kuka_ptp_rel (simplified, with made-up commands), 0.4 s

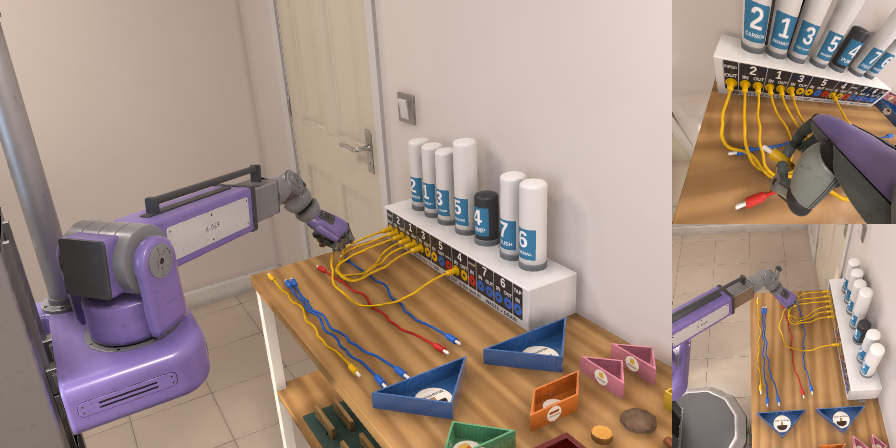R joints -40 81 91 -28 -62 90, 594 373 68, 6 30 -95, 81 -57 -13, 0, tips 19 37 104, 19 57 103, 7 32 70, -8 29 64, -17 31 56. Torso joints 707. Base. Camera -8 -1036 767, 37 85 -38, 89 -44 -11

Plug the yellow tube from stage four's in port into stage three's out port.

PTP_REL {A1 4.44, A2 0.99, A3 37.9, A4 0.42, A5 -9.87, A6 16.51}
